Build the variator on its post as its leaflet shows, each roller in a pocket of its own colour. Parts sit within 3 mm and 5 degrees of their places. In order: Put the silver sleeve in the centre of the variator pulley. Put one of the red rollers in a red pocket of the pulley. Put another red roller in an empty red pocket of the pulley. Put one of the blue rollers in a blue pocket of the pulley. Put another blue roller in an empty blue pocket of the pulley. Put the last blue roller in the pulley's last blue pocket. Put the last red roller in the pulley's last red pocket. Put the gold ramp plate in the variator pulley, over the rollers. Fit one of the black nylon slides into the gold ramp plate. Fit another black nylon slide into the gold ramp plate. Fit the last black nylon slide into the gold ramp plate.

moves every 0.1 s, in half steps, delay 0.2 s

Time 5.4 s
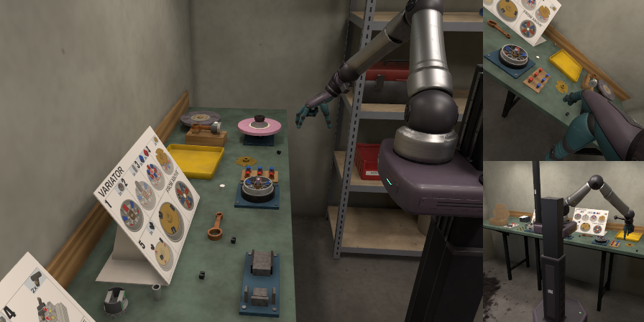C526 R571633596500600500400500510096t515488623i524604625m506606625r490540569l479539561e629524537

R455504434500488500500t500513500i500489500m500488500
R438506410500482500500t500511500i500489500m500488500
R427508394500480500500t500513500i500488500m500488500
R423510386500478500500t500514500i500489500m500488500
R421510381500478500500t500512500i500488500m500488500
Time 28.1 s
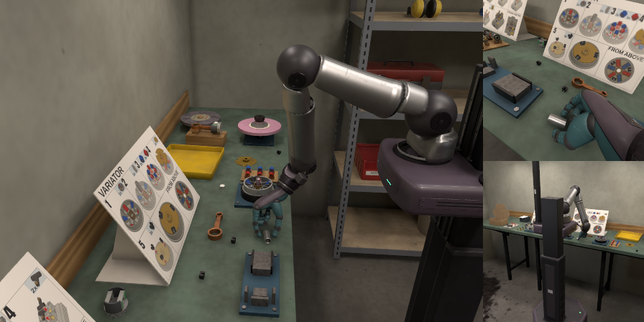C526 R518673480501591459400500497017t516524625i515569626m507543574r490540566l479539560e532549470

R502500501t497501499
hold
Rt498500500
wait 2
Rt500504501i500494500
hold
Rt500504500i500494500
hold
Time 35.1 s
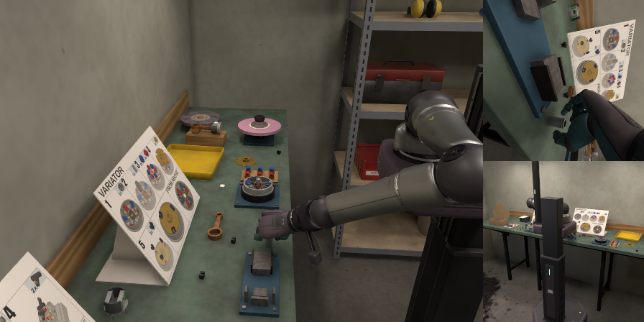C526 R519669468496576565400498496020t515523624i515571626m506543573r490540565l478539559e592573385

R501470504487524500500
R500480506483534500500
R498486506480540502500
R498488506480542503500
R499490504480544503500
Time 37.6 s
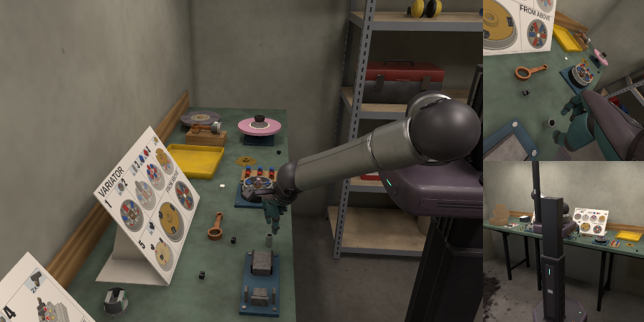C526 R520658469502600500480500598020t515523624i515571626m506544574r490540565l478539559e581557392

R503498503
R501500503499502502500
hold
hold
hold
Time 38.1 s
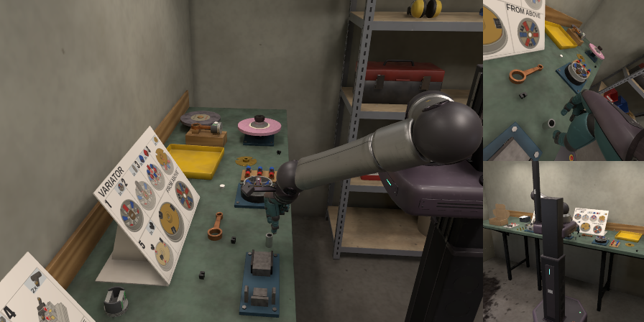C526 R520658469500600499485500599020t515523624i515571626m506544574r490540565l478539559e581558391

Rt500497501i500505501m500500504
Rt500486502i502516502m499504521
Rt500474501i505526501m499525543
Rt500471498i507527498m499548544
Rt500478497i506518497m501557529
Ri504509497m501535509
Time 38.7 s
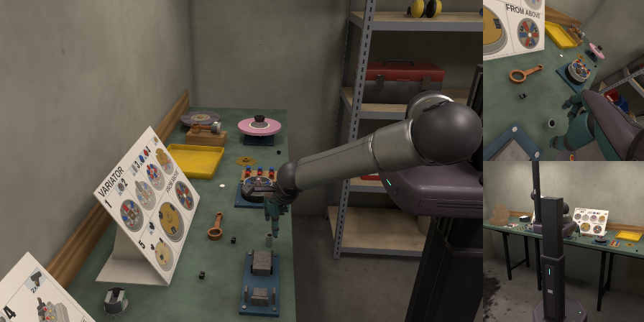C526 R520658469499600499485500599067t515499626i520597627m505565616r490540565l478539559e581558391

Rm501520501
hold
Rt500507501i500498500m500495500
Rt500516502i500490500m500489500
R503502503t500516501m500489499
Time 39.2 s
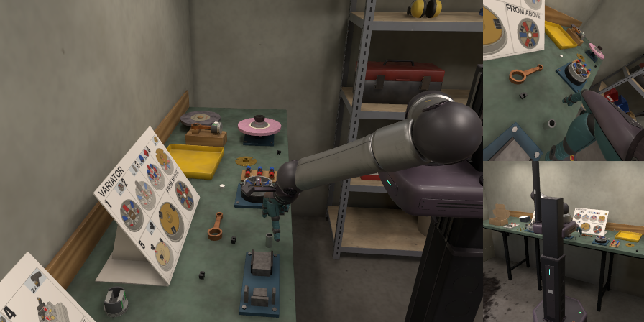C526 R520658469500600499485500599096t515490623i523601626m506604626r490540565l478539559e581558391

R503504503t500513500m500489500
Rt500510500i500493499m500488500
R502504501t500513500i500490500m500488500
R502504501t500513500i500489500m500488500
R502506501t500510500i500489500m501488500
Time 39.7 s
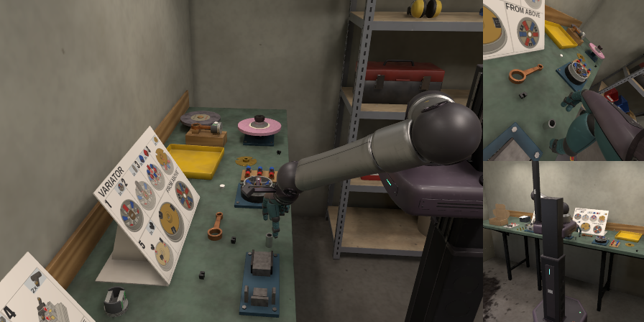C526 R521658469499600499485500599059t515511625i523586626m506584625r490540565l478539559e581558391

R501504503501500498500t500508500i500489500m501489500
R501504503t500502500i500495500m500495500
R501504503t500503500i500494500m500497500
R501504503t500502499i500497499m500498499
R502504501t500502500i500496500m500499500
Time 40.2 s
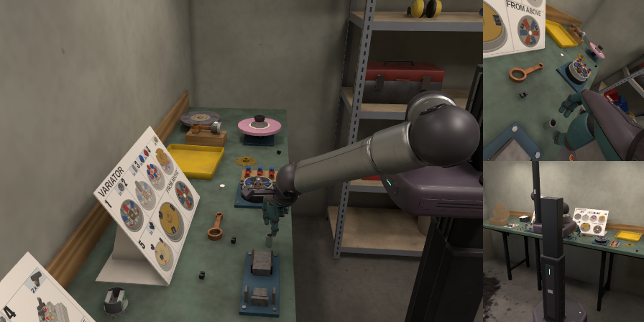C526 R520660469500600500485500599035t515522625i523573626m506571625r490540565l478539559e580559391

R504504501t500503499m500498499
R504504501t500500501m500500501
Rt500499500
Rt500499500
R501500503
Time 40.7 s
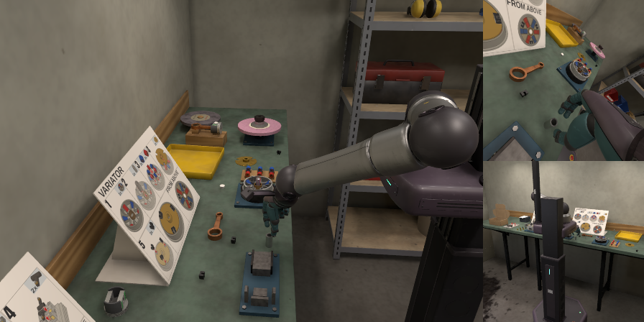C526 R521661469500600500485500599031t515524625i523569626m506570626r490540565l478539559e580560391

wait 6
R497510501
R493522502501500503500
R493530502
R496530501
R497524501
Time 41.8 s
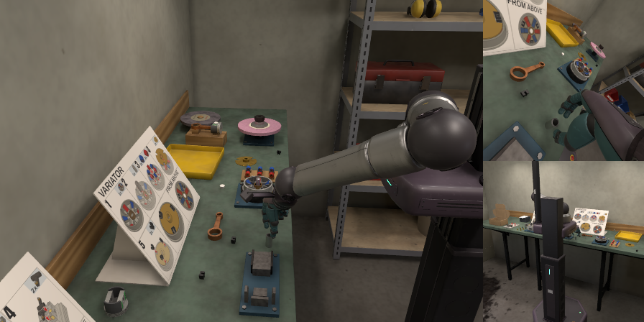C526 R520663469500600500485500599031t515524624i523569626m507570626r490540565l478539559e579563391

R501520503
R501512503
hold
R502502501
hold
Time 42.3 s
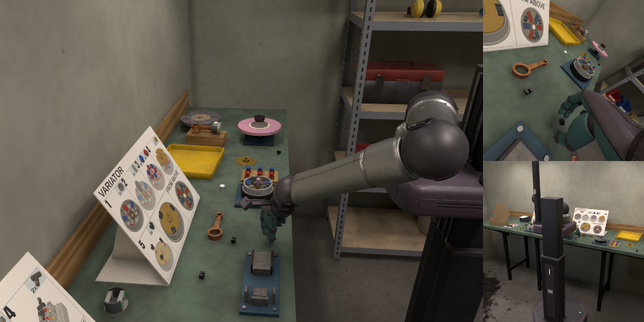C526 R519668469499600500485499599031t515524624i523569626m507570626r490540565l478539559e578565391

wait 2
Rt500511500i500494499m500494499
hold
Rt500507500i500494500m500494500
Rt500504500i500496500m500495500
Rt500499500i500496500m500495500
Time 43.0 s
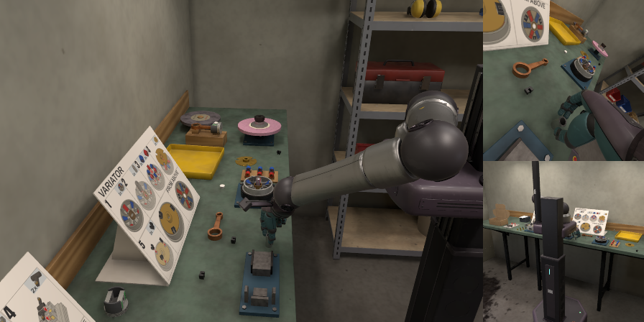C526 R519668469499600500485499599017t515533624i523564625m507565625r490540565l478539559e578565391

Rt500502499i500499499m500499499
Rt501509497i500497499m500497498r500501499l501500499
Rt502516494i499495498m499495497r500500497l501500497
Rt502517494i499493498m499493497
Rt501515495r500500497
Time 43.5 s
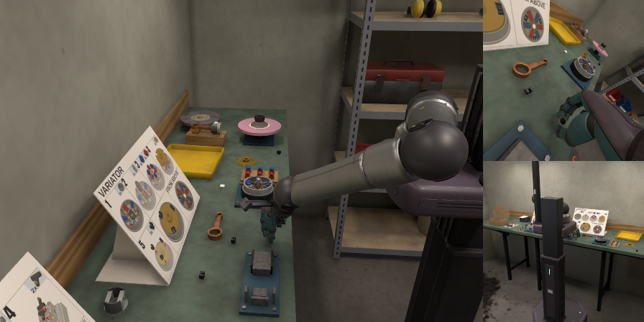C526 R519668469499600500485499599013t515534624i524562625m507562625r490540565l479539559e578565391

R501490503t501513496i499492498r500500497l500500498
R501476503l501501498
R501448503500504500500r500500497l501501498
R502418501500510500500r500501497l500501498
R502394513500516500500e523452502
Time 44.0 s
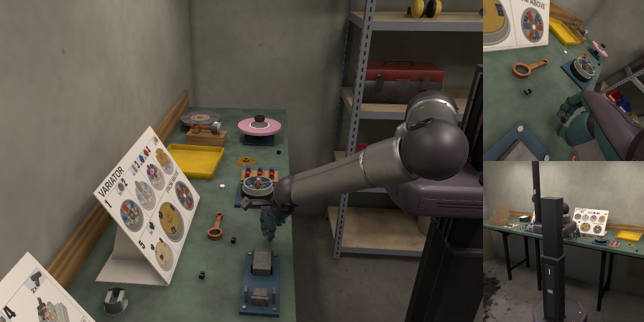C526 R519666469500600501485499599012t515535623i524562625m506561625r490540560l479540555e579563391

R500384532500522500500r500501498l500500498e513450507
R497396563500524500500e482456521
R495424598500526500500r499501498l500501498e444468538
R494454627500526500500e414482552
R493478642500526500500e394494567
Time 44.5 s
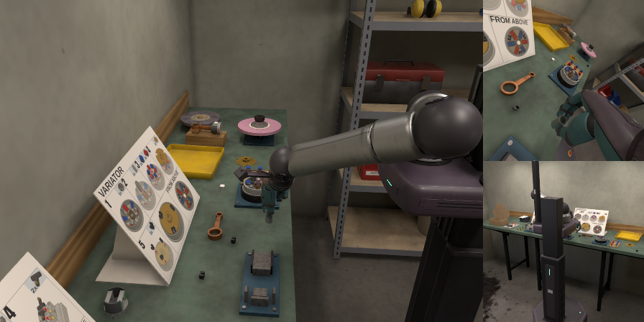C526 R518645475499600501498499600012t515535623i524562625m506561625r491541557l479540552e578553394

R491490645500526500500i498492497r500502499e388502577
R491496647500524500500e389508586
R493498648500524500500e393516594
R493500648500524500500
R493502646500526500500
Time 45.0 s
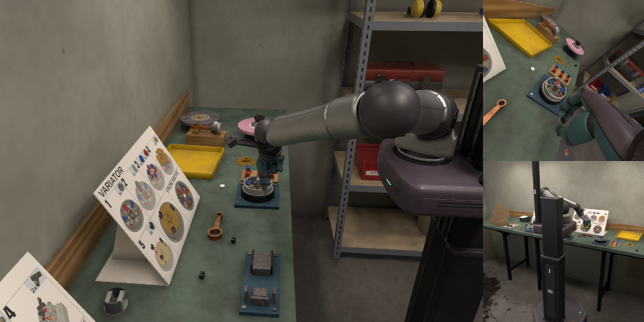C526 R516641504500600500516500599012t515535624i523562625m506561625r490543556l478541551e555553410

R493508642502526501500
R496518621502522501500
R497530586500516500500
R500532549
hold
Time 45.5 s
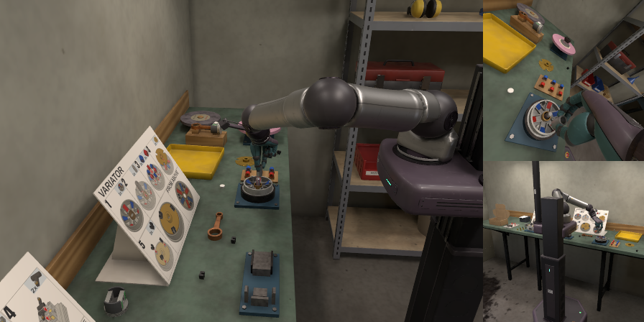C526 R514643532501600500533500594012t515535624i523562625m506561625r490543556l478541551e539559431

R502510507
R503502503501500503500
hold
hold
R502498501500500500500
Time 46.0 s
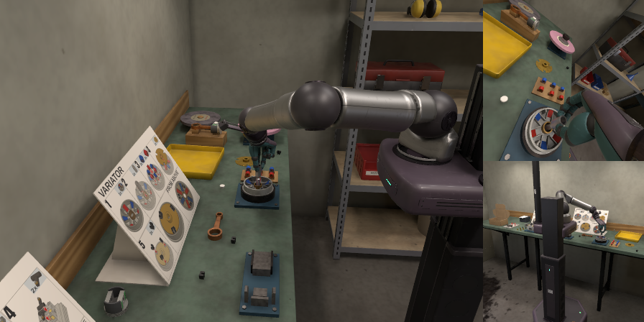C526 R514647536500600500536500593012t515535624i523562625m506561625r490543556l478541551e537560434

Rt500514496
hold
R502500501
hold
R501502496504500499500
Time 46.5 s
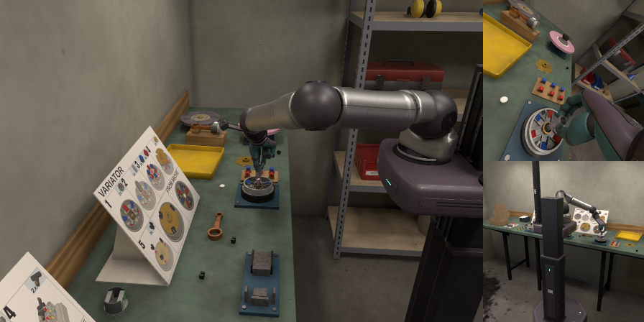C526 R514647536500600500536500593012t514535624i523561625m506561625r490543556l478541551e537561434

R501504492508502501500
R501508492508502501500
R501512496
R502516501
R501520503
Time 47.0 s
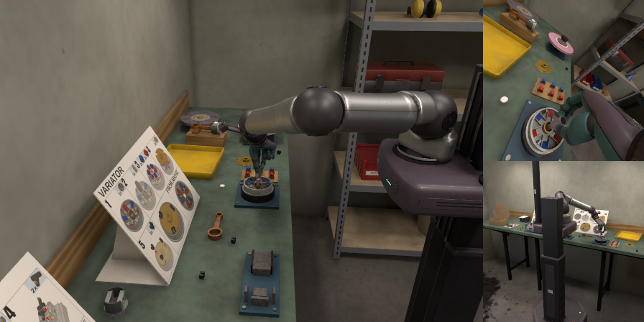C526 R514648535500600504536496593012t514535624i523561625m506561625r490543556l478541551e538564431

R504530501
R504538501
R504544501
R501544503e496534501
R502538501
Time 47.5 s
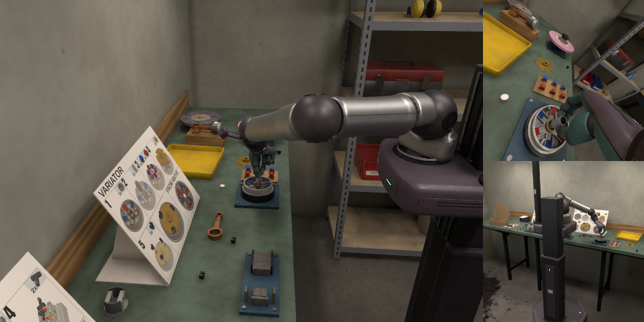C526 R514654535500600505536496593012t514535624i523561625m506561625r490543556l478541551e537568431

R502528501
R502516501
hold
hold
hold
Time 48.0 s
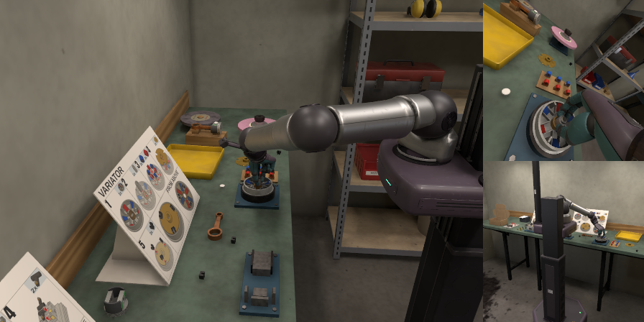C526 R514660535500600505536496593012t514535624i523562625m506562625r490543556l478541551e536572432

hold
Rt501507498i499496499m500497499
Rt500499500i500499500m500499500
Rt500498500i500502500m500502500
Rt500496500i500504500m500504500
hold
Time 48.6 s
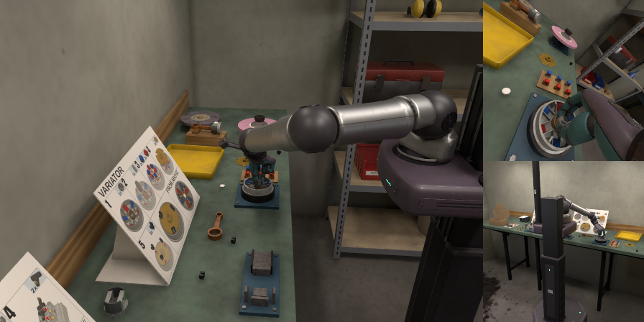C526 R514661535500600505536496593015t514533624i524563625m506563625r490543556l478541551e536572432

hold
Rt500497500i500499500r500499502l501498502
Rt501497500i500499500r500498506l500498505
R504492501i501500500r500498504l500499504
R504478501i500501500m501500500r500497504l500499503
R502460501r500499505l500500502
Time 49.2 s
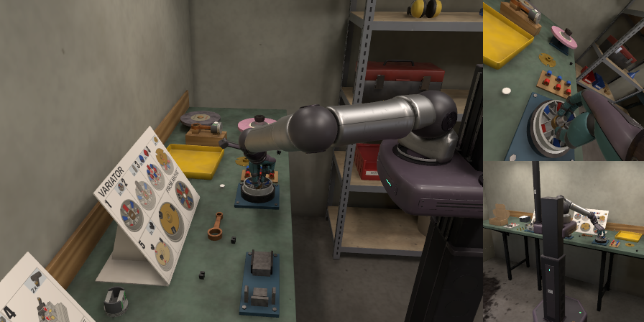C526 R514661535500600505536496593022t514529624i523565625m506566625r490541559l478540554e536572432

R502446501
R501442503l501500502
R502448501r500500502
R504462501r500500501l500500502
Rl500500502
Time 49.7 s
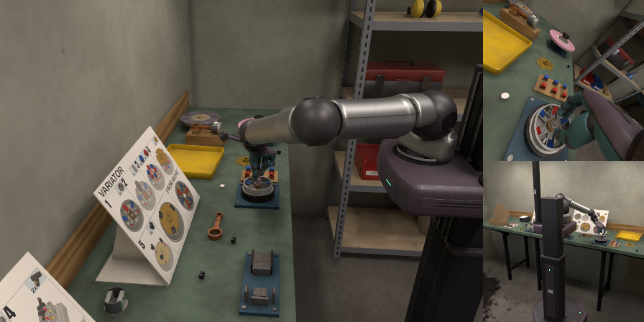C526 R514652535500600504536496593023t515528624i523566625m507566625r490540565l479539557e537566431

hold
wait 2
Rt500499500
Rt500495501i500506502m499497498
Rt500484503i498519503m498485486
Rt500471501i497531501m499477467
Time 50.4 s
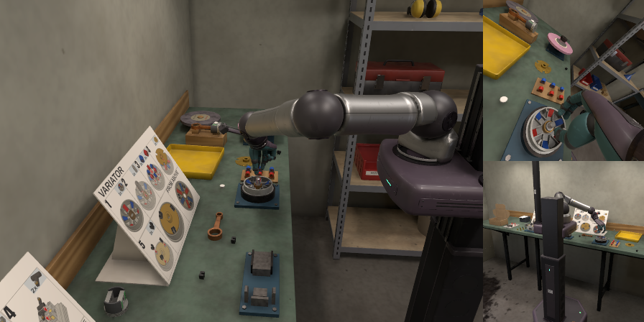C526 R514648535500600505536496593024t515528624i523566625m507566625r490540566l479539559e538564430

Rt501468498i494531497m500483461
Rt500475496i494521495m501493466
Ri495510497m501500482
Rm501500492
Rm500500497
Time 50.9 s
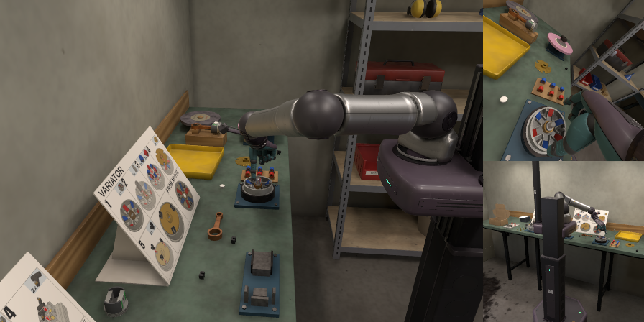C526 R514648535500600505536496593066t515492624i517601625m506544580r490540566l479539559e538564430

Rt500501501i499498501m500500498
R499500510500498500500t500518502i499483502
R496502524500494500500t500517502
R494504534500492500500i500488500
R494506540499490502500t500509499i500492499
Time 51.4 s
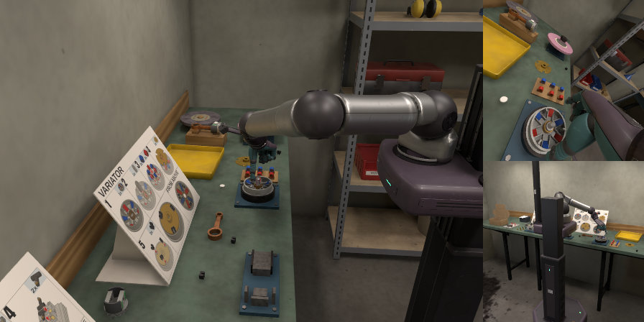C526 R514648536500600505536496593057t515497625i515595626m506544574r490540566l479539559e537564431

R496506543497490501500t500510500i500490500
R496506543497490501500t500512500i500488500
R496506543498492499500t500511500i500488500
R494506542500492500500t500509500i500488500e485506537
R494506542500490500500t500509500i500494500e486504540
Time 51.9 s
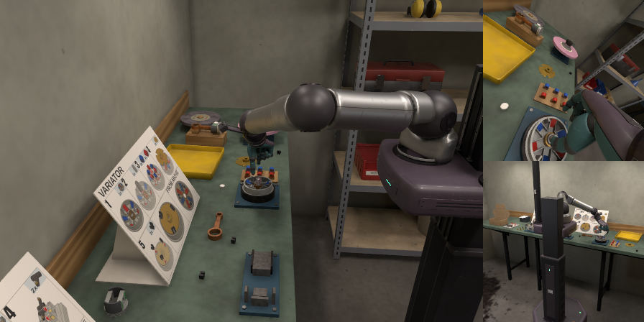C526 R512650544500600503529497596031t515515625i515578626m506544574r490540566l479539559e534562440

R494506542500490500500t500508500i500494500e487500542
R496508543497490501500t500504500i500496500e489494545
R496508543497490501500t500502499i500496499
R494508542497490501500t501507498i501491498m500500498r500500499l500500499
R494508542498490499500t500501500i500499500m500499500r500500501l501500500
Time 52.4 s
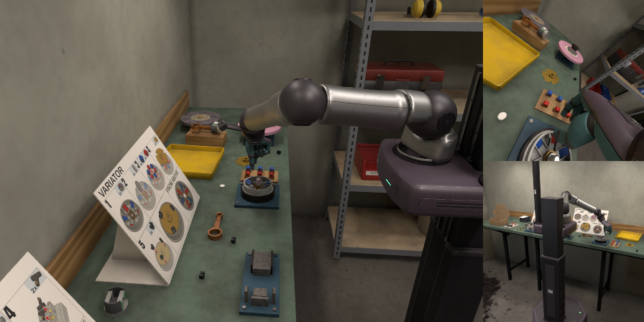C526 R511651553500600503523498597015t515526625i515567626m506544574r490540566l479539559e531562449

R494508542500490500500m500500501
R494510540500490500500m500500501r500500501l500500501
R495512539500490500500
R494514540497490501500
R496518537497492501500
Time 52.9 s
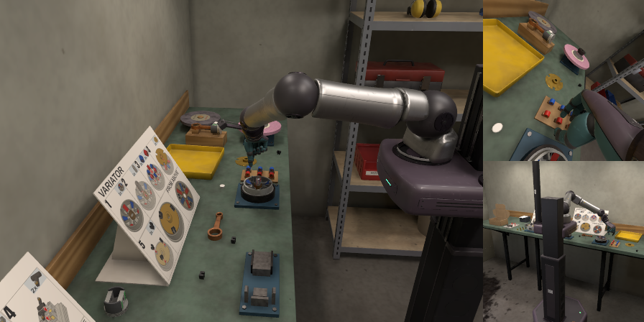C526 R509653561500600502516498599012t515527625i515566625m506543574r490540567l479539560e530561458

R495524532497492501500
R498530525500494500500
R499534515500496500500
R500528506
R502518501
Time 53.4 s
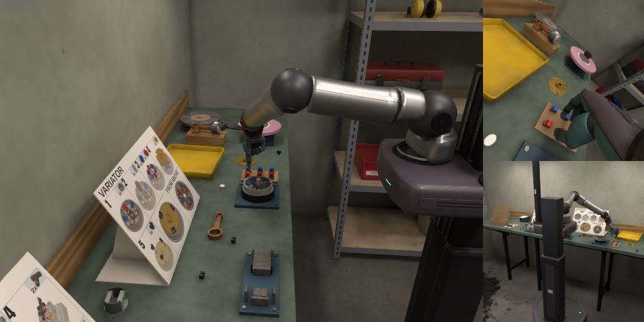C526 R507658568500600500510500599013t515527625i515566625m506543574r490540567l478539560e529563466

hold
hold
hold
hold
R502498501
R502502501
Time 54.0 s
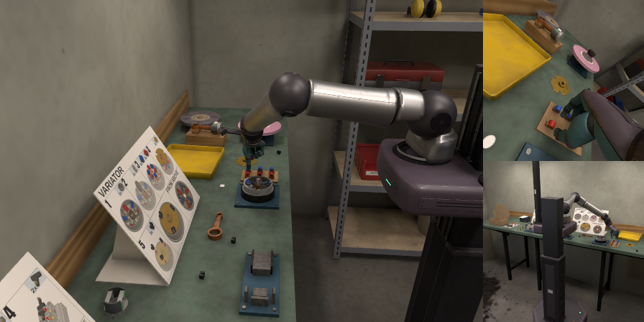C526 R507662568500600500510500600013t515527625i515566625m506543574r490540567l478539560e528564467

R496516499
R492532499
R494538500
R498532499
R500520500
hold
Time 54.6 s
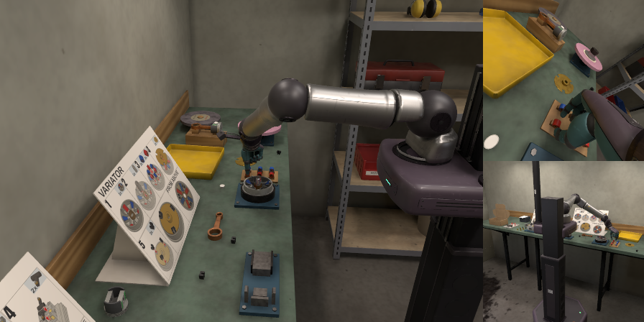C526 R506667568500600500510500600013t515527625i515566625m506543574r490540567l478539560e528569468

hold
R502498501
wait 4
R503498499
hold
hold
Rt500507500i500495500
hold
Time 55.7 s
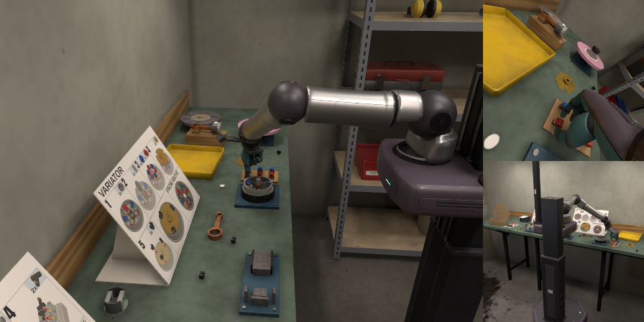C526 R506668568500600500510500600013t515527625i515566625m506543574r490540567l478539560e528570468

Ri500494500
Rt500501500i500498500
Rt501506498i501494498m500500499r500500499l500500499
Rt501510497i502490497m500500497r500500497l501500497
R503496499t501512496i502489496
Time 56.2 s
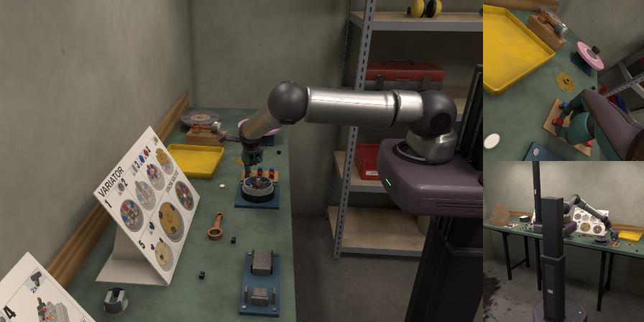C526 R506668568500600500510500600003t515533625i516560626m506543574r490540566l478539560e528570468

R503482499m500500497r500500497
R503462497500504500500m500500497r500500497l501500497
R506434489500514500500m500500497r500500497
R512418470500526500500m500500497r500500497e507478445
R524418438500536500500m500500497r500500497l500500498e511486415
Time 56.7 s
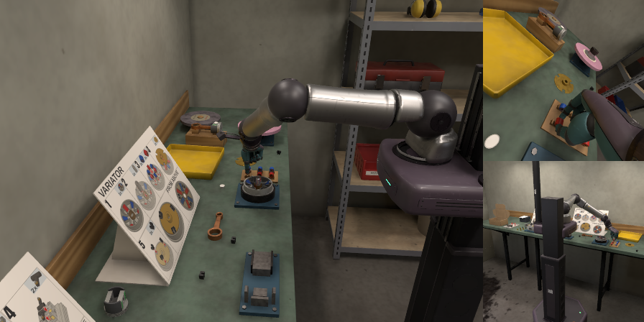C526 R506663567500600500512500599001t515535624i516559625m506544569r490540562l479539555e528567466

R536432404498542499500e518494390
R545454382498544499500m500500497r500501497l500500498e525498381
R549472371501544498500e531504382
R549494371501544498500m500500497l500501499e535514387
R545512382501542498500e534522404
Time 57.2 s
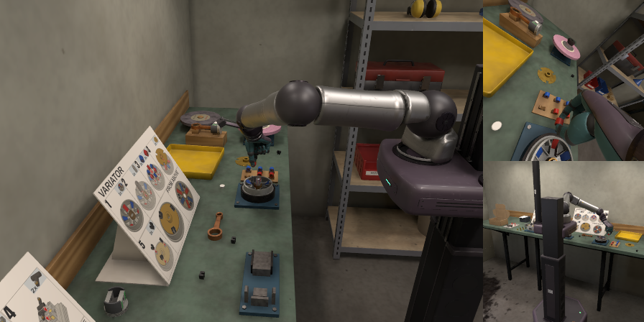C526 R513650549500600500539500592002t515535624i516559625m507544565r491540558l479539553e532564445

R534534416498534499500m500501498r499501499l500501499e522532438
R520544454498522499500
R512538483
Rr500502499l500501499
hold
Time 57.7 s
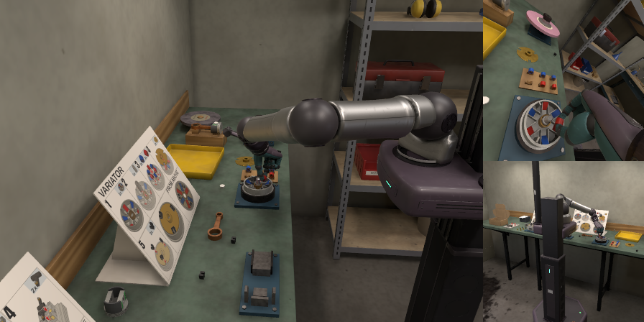C526 R519656532500600500558500581002t515535624i516559625m507545563r490541557l479540551e536570432

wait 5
R501500503
hold
hold
hold
R502500501500506500500
R502504501503508499500
R501508503503508499500
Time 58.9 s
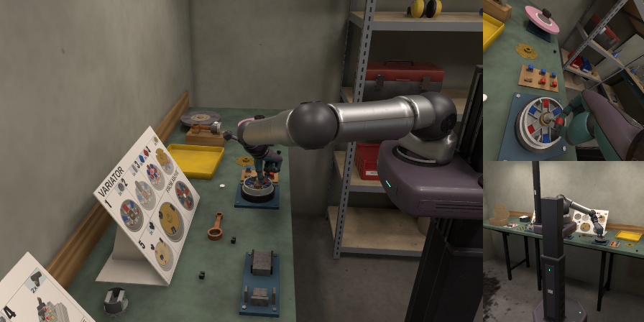C526 R519657532500600500558500581002t515535624i516559625m507545563r490543556l478541551e536571433

R501512503
R503514503
R504514501
R502516501
R502514501
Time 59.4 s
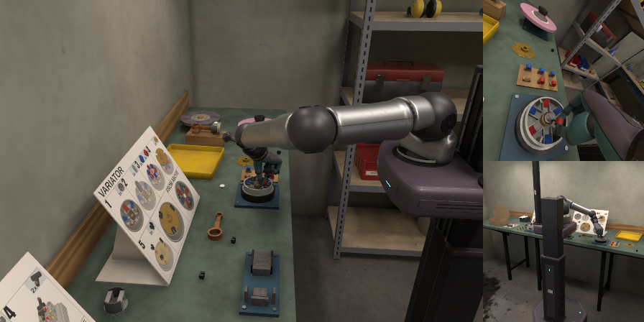C526 R519659533501600501562499579002t515535624i516559625m507545563r490543556l478541551e535573433

R502512501
hold
hold
hold
hold
